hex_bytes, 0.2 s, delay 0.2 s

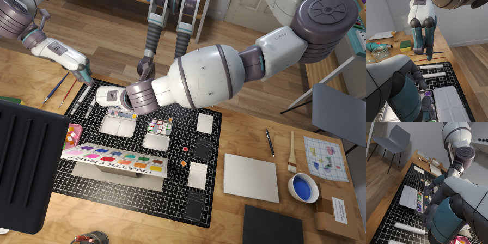R -257 557 430, 19 98 -8, 91 -21 -37, 0, tips 30 54 100, 26 60 154, 8 54 93. L -152 600 392, -1 92 40, 100 0 2, 9, tips 24 -37 133, 26 -79 135, 9 -54 93. Base. Camera 654, 15 87 47, 99 -17 0

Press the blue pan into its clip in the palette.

83294F90481A7EE87EFFF80080080080080080080080080073193564D87B7786C2EC1800800800800800800800800800800800800
